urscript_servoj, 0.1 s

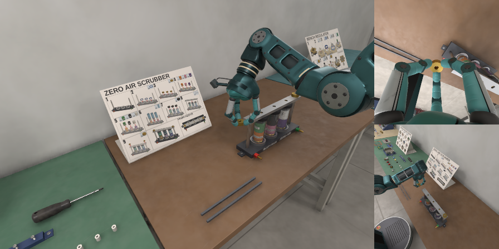R joints 11 23 87 43 -111 95, 497 -11 978, 1 0 -100, -1 -100 0, 22, tips 0 -20 151, 16 10 152, -16 9 152. Torso joints 822. Base. Camera 109 435 1336, 72 -44 -53, -56 -82 -8
servoj([0.1943, 0.3937, 1.5152, 0.7427, -1.9378, 1.6512])
rq_move(217)
set_thumb([0.000, -0.020, 0.151])
set_index([0.016, 0.010, 0.152])
set_middle([-0.016, 0.009, 0.152])
set_torso([0.822])
set_base([0.000, 0.000, 0.0000])

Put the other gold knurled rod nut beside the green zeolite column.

servoj([0.2223, 0.4070, 1.5544, 0.7554, -1.9474, 1.7424])
rq_move(243)
set_thumb([0.000, -0.011, 0.147])
set_index([0.005, 0.002, 0.145])
set_middle([-0.004, 0.003, 0.145])
